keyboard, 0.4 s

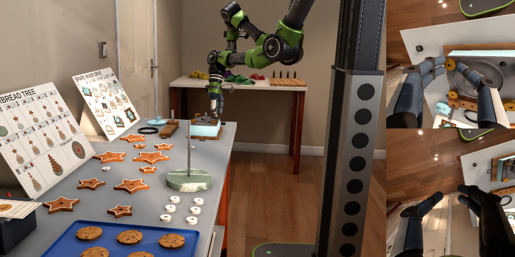R 194 139 1975, -3 100 4, -34 3 -94, 27, tips 0 -23 145, 12 21 146, -12 21 146. L 110 362 1715, 10 95 29, -33 31 -89, 19, tips 0 18 145, 12 -18 146, -12 -18 146. Base. Camera 1302, 0 25 97, 100 -1 0

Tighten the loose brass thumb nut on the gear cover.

L> d6 w2 q50 z2
